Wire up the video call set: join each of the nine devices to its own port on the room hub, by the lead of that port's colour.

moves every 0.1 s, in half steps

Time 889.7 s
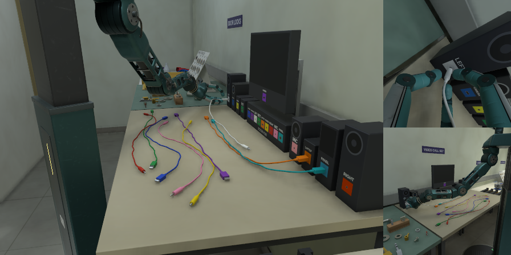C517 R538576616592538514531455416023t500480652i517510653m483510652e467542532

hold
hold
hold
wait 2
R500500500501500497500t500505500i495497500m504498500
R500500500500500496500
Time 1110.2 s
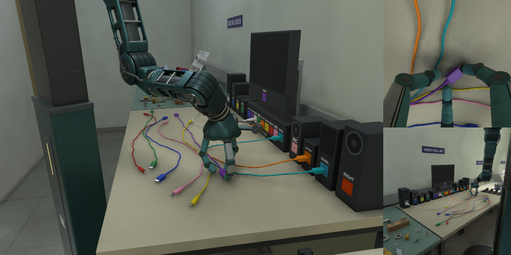C517 R519584422501600498428499431039t500479652i534520653m480512653e461519459

hold
Ri500500499
Rt500508501i499499499m506497501
hold
Rt500510499
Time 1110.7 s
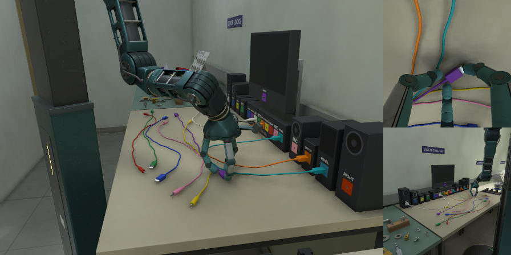C517 R519584422501600498428500430034t500483654i535520653m483510654e461519459

Rm506496500
Ri499499499m507496499
R499504498t500504499i498499499m506496500
Rt500506499i496498499m507496499
Rt500506499i495497499m507496499
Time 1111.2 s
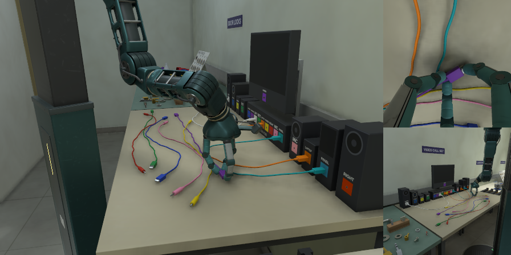C517 R519584422501600498428499430025t500489653i534520652m490506654e461519459

Rt500507498i495497499m509495497
Rt500507496m511494494
Rt500507495i496498500
hold
hold
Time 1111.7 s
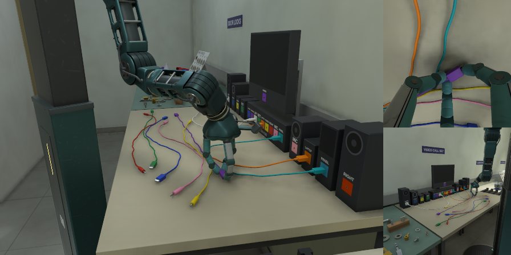C517 R519584422501600497428499430022t500490652i533519652m491505654e461519459

Rt500491500i504503500m495503501
Rt500493499i507504500m494503500
Rt500493498i509505499m494503500
Rt500496500m493504500
Rt500499501i499500500m493504502
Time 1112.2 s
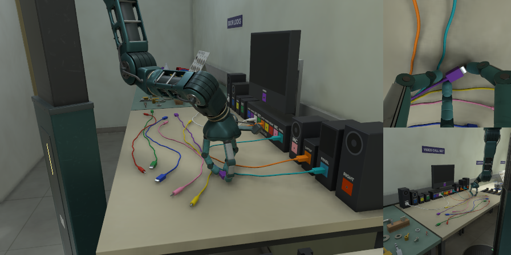C517 R519585422501600498428499430037t500481651i541523651m487508653e461519459

Ri496498500m495503503
Rm502499501
Rm506497500
Rm506497500
Ri499499501m506497500
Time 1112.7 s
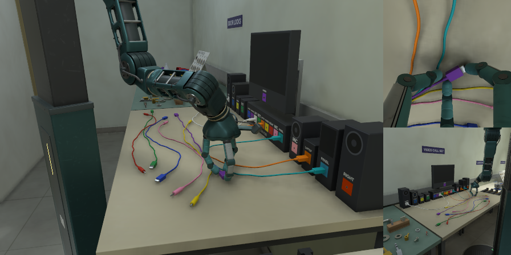C517 R518584422501600498428499430033t500482652i537521652m489506654e461519459

hold
Rm501500501
Rm497502501
Ri499499499m493504501
Ri498499499m494503500
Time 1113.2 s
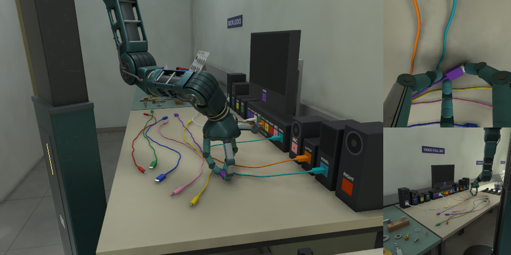C517 R519584422501600498428499430031t500482652i537521652m490506654e461519459

Ri498499499m494503500
Rm493504500
Ri500500501m493504501
Ri501501501m495503502
Ri502501501m500500502
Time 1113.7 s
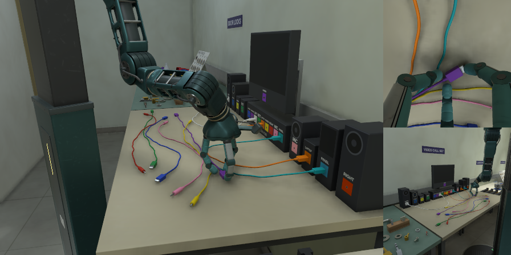C517 R519584422501600498428499430036t500482652i536521652m483510654e461519459

Rm506497501
hold
Ri500500499m506497500
Rm505497500
Rm502499500
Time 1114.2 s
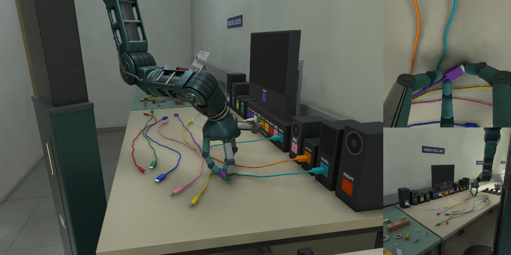C517 R518584422501600498428499430032t500482652i537521652m490506655e461519459

Rm499501500
R503506501500500500500m494503500
R501506502497494499500
R496504502492482497500t500500501m494503500
R493504504489478496500m493504501
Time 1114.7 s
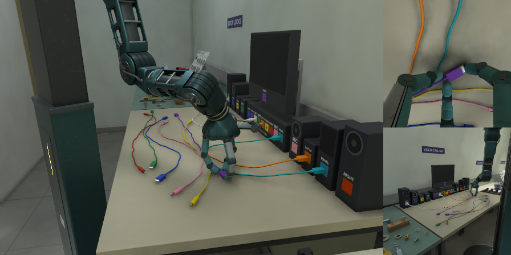C517 R518584422503600495434498425034t500482652i537521652m486508654e461520460

R494506505493486499500m494504502
R496506504501496502500m496502502
R496506502509498504500m500500502
R498506501512500505500m505497500
R500508500509500504500m506497500
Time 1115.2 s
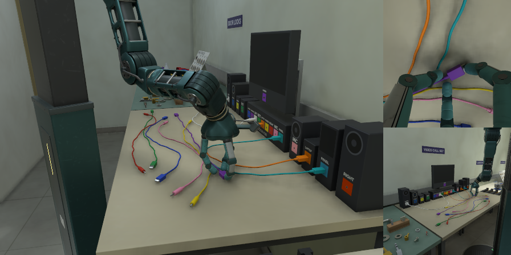C517 R518584422501600498437499423034t500482653i537521652m487507654e462519458

Ri499499501m506497500
Ri498499501
Ri497498502m499500502
Ri496498501m494503502
Rm493504501
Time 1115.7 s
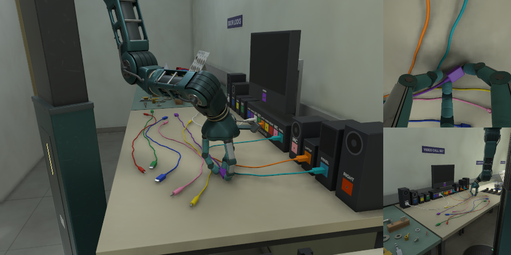C517 R518584422501600499437500423029t500482653i535520653m491505654e462519457

Ri498499499m494503500
Ri500500498m494503500
Ri503502498m493504501
Ri505503498m492505502
Ri504502499m493504503
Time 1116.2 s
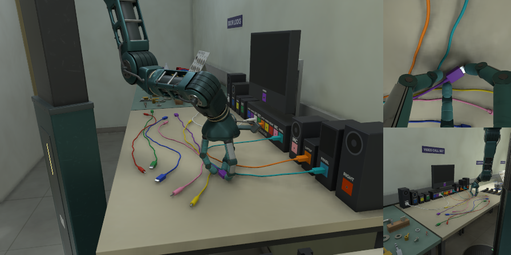C517 R518585422501600499437500423034t500483653i537521651m485509653e462519457

Ri500500501m497502503
Rm502499501
Rm505497500
Rm498501501
Ri498499501m495503501
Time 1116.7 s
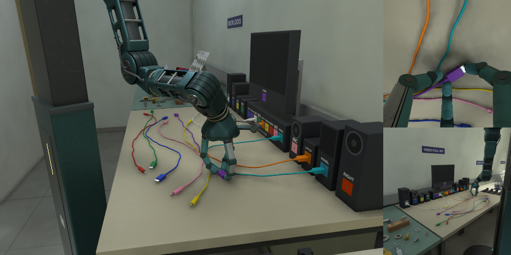C517 R518584422500600499437500423034t500482653i537522652m487507654e462519457

Ri497498500m494504500
Ri496498500m494503499
Rm493504500
Rm493504501
Ri500500499m499500501
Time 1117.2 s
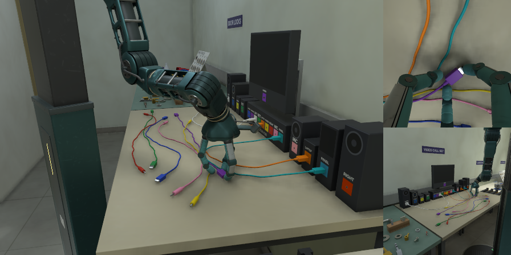C517 R518585422501600499437500423036t500483653i534520652m480511653e462519457

Ri502501499m504498501
Ri504502499m506497501
Ri503502500m506497501
Ri501500501m506497501
Rm504498500
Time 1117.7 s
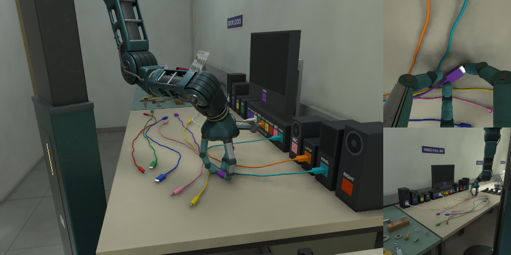C517 R517584423500600499437500423034t500482653i537521652m486508654e462519457

Rm501499500
Rm497502500
R504508503489506496500m494503500
R503506505476512492500m494503500
R502506508479512493500m494504500
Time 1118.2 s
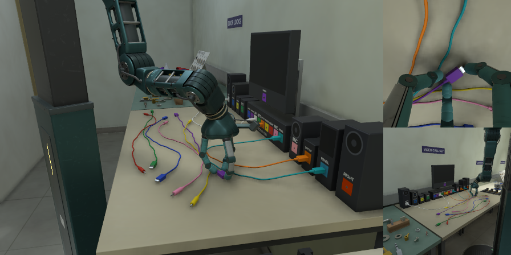C517 R518584423503599489433494426035t500483652i537521652m484509653e459520462

R500506509489506496500m493504501
Rm493504502
Rm496502503
Rm501499502
Rm505497501
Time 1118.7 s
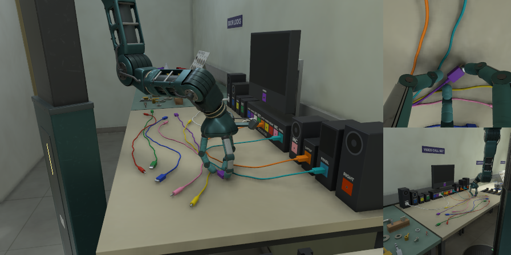C517 R518584423504599487432493427037t500483652i537521652m482511653e457521464

Rm506497501
Rm506497501
Rm502499501
Rm498501501
Rm492504501
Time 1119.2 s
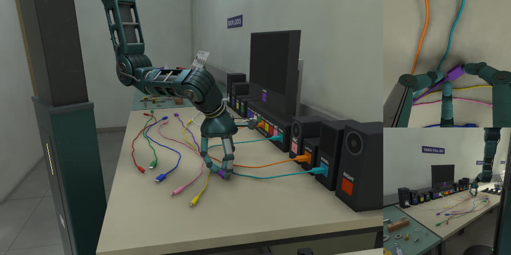C517 R518584424504599487432493427032t500483652i537521652m488507654e457521464

R501508502m493504500
R497508504500494500500
R495508503504490503500m492505501
R496508502512492505500m491505503
R498508501515498508500m491505504
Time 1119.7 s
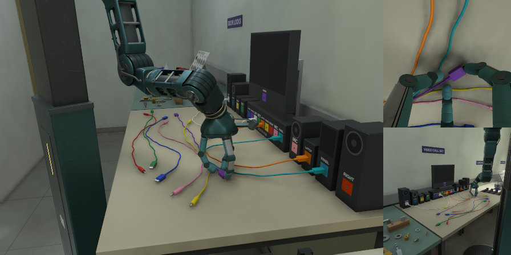C517 R518584424503600492435495424036t500484652i537521652m482510653e458520463

R498508501512500505500m496502503
R496510502i499499499m499500502
Ri498499499m502499501
Ri497498499m504498501
Rm504498501
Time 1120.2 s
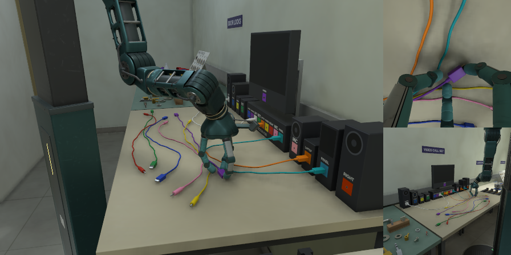C517 R517584424501600495435497424034t500483653i536521651m484509654e460520460

Ri498499501
Rm501499501
R503510501i501500502m498501501
Ri502501501m496503501
Ri502501501m493504501
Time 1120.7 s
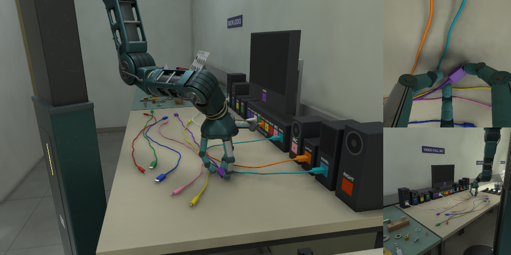C517 R517584424501600495435497424034t500483653i536521653m485509654e460520460

Ri502501500m492505501
Ri502501499m491505502
Ri501500497m491505502
Ri499499497m492505503
Ri499499500m496502503
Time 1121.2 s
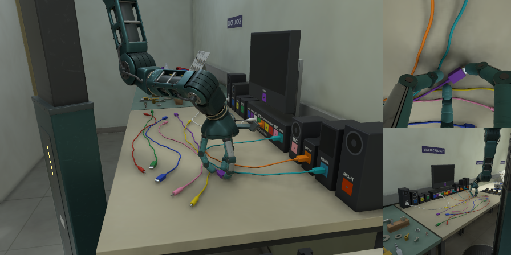C517 R518585424501600495435497424037t500484652i537521650m482511653e460520460

Rm500500502
Rm503498501
R500506500m505497501
R500502500i498499501m505497501
R497498499501494502500i497498501
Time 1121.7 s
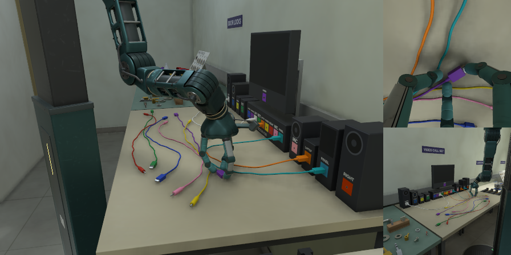C517 R517584424501600495436497424034t500483653i537521652m487508654e460520461

R493494499505486502500m500500501
R493494499505488502500i498499500m497502500
R495498498503494501500i500500499
Ri501501499m497502499
hold
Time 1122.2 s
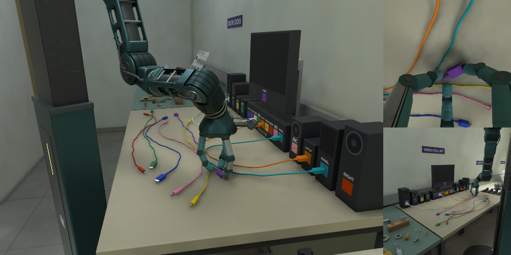C517 R516583424500600498441498419034t500482653i535520652m484509654e461519459

Rm498501499
R501504502i501501501m498501499
R500508500m498501499
R500510500
R500508500
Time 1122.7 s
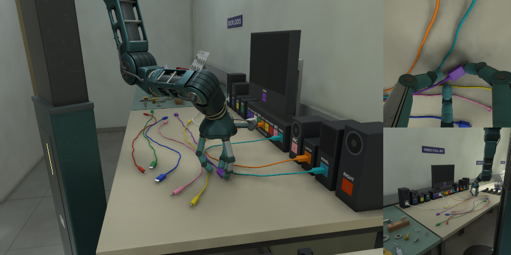C517 R516584424500600498441498419037t500482653i537521653m482511653e461519459

R500508500
Ri500500499
R498506501
Ri499499499
Ri498499500
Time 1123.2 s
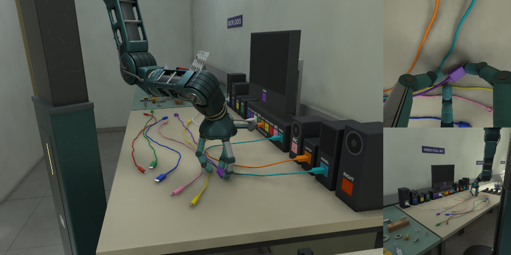C517 R516584424500600498441498419038t500482653i537521652m482510652e461519459

hold
Ri498499501
hold
Ri498499502
hold
